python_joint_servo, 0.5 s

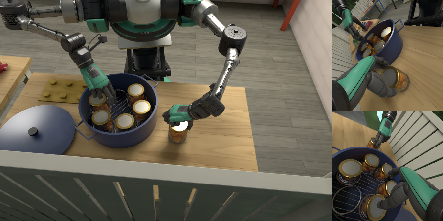R joints 144 79 -116 134 87 -57 22, 473 -183 164, 0 0 -100, 82 58 0, 83, tips 15 -2 124, 23 95 126, 6 96 126, -9 40 66, -21 39 60. L joints 107 27 -89 60 125 -88 -90, 601 91 100, 1 -1 -100, 53 85 0, 68, tips 15 -4 124, 24 -87 126, 7 -87 125, -10 -42 56, -22 -42 51. Torso joints 101. Base. Camera 1079 -38 854, -58 10 -81, 13 99 2
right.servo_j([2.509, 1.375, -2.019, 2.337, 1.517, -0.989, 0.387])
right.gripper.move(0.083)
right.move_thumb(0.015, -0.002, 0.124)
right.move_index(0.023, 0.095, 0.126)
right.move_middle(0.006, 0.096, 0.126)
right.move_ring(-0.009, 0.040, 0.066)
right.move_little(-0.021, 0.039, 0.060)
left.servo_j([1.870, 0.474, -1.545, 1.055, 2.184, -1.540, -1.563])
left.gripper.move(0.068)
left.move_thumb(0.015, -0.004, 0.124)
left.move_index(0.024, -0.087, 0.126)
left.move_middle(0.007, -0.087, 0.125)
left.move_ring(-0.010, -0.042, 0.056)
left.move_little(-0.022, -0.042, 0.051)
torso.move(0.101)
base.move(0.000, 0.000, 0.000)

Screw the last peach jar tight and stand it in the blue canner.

right.servo_j([2.508, 1.375, -2.019, 2.336, 1.519, -0.988, 0.386])
right.move_thumb(0.015, -0.003, 0.124)
right.move_middle(0.006, 0.097, 0.125)
right.move_ring(-0.010, 0.040, 0.066)
left.servo_j([1.882, 0.322, -1.579, 0.837, 2.192, -1.747, -1.854])
left.gripper.move(0.053)
left.move_thumb(0.015, -0.016, 0.125)
left.move_index(0.023, -0.083, 0.126)
left.move_middle(0.007, -0.080, 0.125)
left.move_ring(-0.011, -0.042, 0.057)
